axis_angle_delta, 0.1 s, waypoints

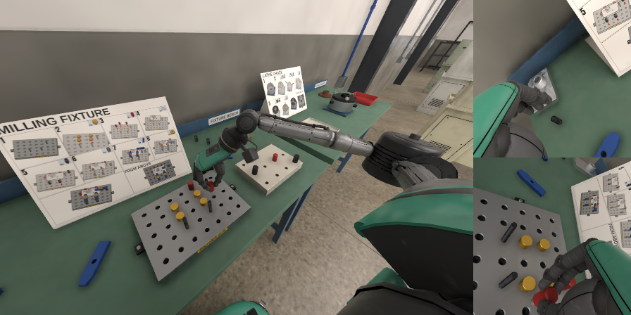R 429 -122 101, -1 0 -100, 25 97 -1, 10, tips 15 34 124, 25 57 125, 5 60 126, -10 42 56, -22 42 51. L 385 424 178, 1 -1 -100, -98 -17 -1, 96, tips 15 12 123, 21 -106 124, 4 -106 125, -13 -107 122, -28 -104 102. Base. Head -26 35. Camera 120 -39 476, 67 -36 -65, -44 -90 4

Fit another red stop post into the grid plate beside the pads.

right position: 0.4 9.8 0.0; rotation: 0.71 -0.70 -0.09 0.6; gripper: 0.0; thumb: 0.2 2.1 -0.8; index: -0.3 -1.0 -0.4; middle: 0.0 -1.2 -0.5; ring: 0.0 0.2 -0.1; little: 0.1 -0.1 0.1
left position: 0.0 -0.1 0.1; rotation: 0.05 0.22 -0.98 0.5
base: 0.0 0.0 0.0
head: 0.6 -0.8
